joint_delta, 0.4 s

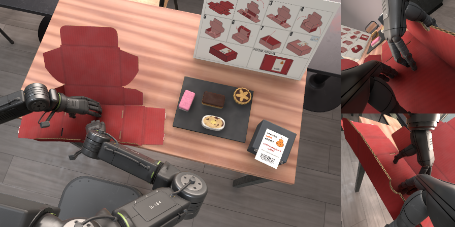R joints 36 42 -80 122 24 -64 52, 340 -48 823, -18 0 -98, 83 54 -15, 81, tips 14 -7 103, 18 89 104, 3 83 105, -11 91 102, -23 87 86. L joints 29 31 -59 101 54 -55 -23, 419 19 813, 1 -2 -100, -29 96 -2, 81, tips 14 6 103, 18 -89 104, 4 -91 105, -11 -90 102, -24 -88 86. Torso joints 781. Base. Camera 194 -362 1812, 29 8 -95, 23 -97 -1

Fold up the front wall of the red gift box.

R501497497489515497496499t499501500i500500500m500500502r500500500l500501499 L502495496486501497496500t497500500i500500500m498500501 T499 B500500500
